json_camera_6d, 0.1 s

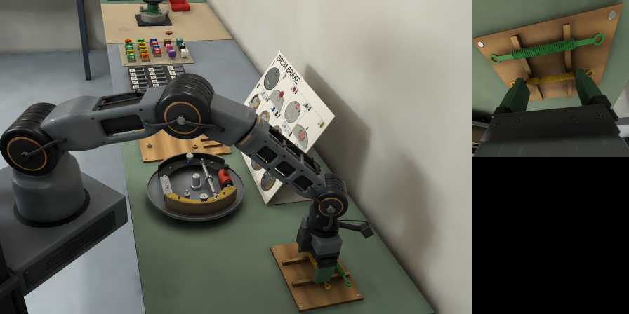R 176 234 1061, -7 83 56, 27 56 -79, 81. Base. Camera 807, 7 -83 -56
{"arm": {"position": [0.176, 0.234, 1.061], "rotation": [0.961, -0.093, 0.260, 0.267, 0.556, -0.787], "gripper": 0.081}, "base": [0.000, 0.000, 0.000]}

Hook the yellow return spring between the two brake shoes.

{"arm": {"position": [0.176, 0.234, 1.061], "rotation": [0.961, -0.093, 0.260, 0.266, 0.556, -0.787], "gripper": 0.067}, "base": [0.000, 0.000, 0.000]}
